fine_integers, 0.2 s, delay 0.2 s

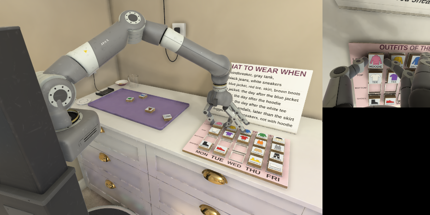R 459 -532 40, 5 -8 -100, -29 -95 6, 41, tips 0 -34 176, 30 119 162, 0 31 178, -30 116 164. Base. Camera -382 -500 533, 85 26 -45, 27 -96 -4
45928,-53248,4037,30382,-4502,1006,4126,0,-3403,17598,3034,11929,16185,0,3053,17783,-3034,11599,16364,0,0,0

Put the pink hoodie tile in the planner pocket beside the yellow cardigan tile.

45929,-53245,4033,30377,-4498,1004,4541,0,-3702,17598,3034,11948,16181,0,3281,17799,-3034,11592,16273,1,1,-4
